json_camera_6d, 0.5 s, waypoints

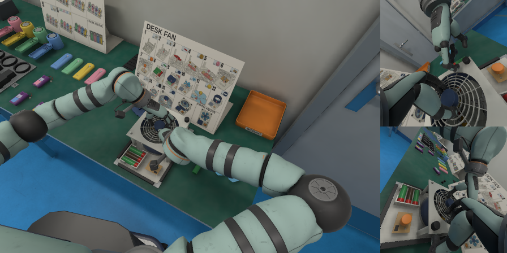R -77 70 699, -5 55 84, -40 -78 48, 35, tips 13 7 93, 13 71 93, 5 37 62. L -107 -7 757, -5 55 84, -99 -12 2, 41, tips 13 -12 104, 17 -66 105, 3 -66 105. Base. Camera 738, 4 -54 -84
{"right": {"position": [-0.077, 0.070, 0.699], "rotation": [-0.914, 0.314, -0.256, -0.402, -0.777, 0.484], "gripper": 0.035, "thumb": [0.013, 0.007, 0.093], "index": [0.013, 0.071, 0.093], "middle": [0.005, 0.037, 0.062]}, "left": {"position": [-0.107, -0.007, 0.757], "rotation": [-0.117, 0.828, -0.548, -0.992, -0.124, 0.024], "gripper": 0.041, "thumb": [0.013, -0.012, 0.104], "index": [0.017, -0.066, 0.105], "middle": [0.003, -0.066, 0.105]}, "base": [0.000, 0.000, 0.000]}

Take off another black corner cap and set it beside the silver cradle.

{"right": {"position": [-0.077, 0.070, 0.699], "rotation": [-0.914, 0.314, -0.256, -0.402, -0.777, 0.484], "gripper": 0.034, "thumb": [0.013, 0.007, 0.093], "index": [0.013, 0.072, 0.093], "middle": [0.005, 0.037, 0.062]}, "left": {"position": [-0.108, -0.007, 0.757], "rotation": [-0.117, 0.828, -0.548, -0.992, -0.124, 0.024], "gripper": 0.020, "thumb": [0.013, -0.019, 0.104], "index": [0.017, -0.059, 0.105], "middle": [0.003, -0.060, 0.104]}, "base": [0.000, 0.000, 0.000]}
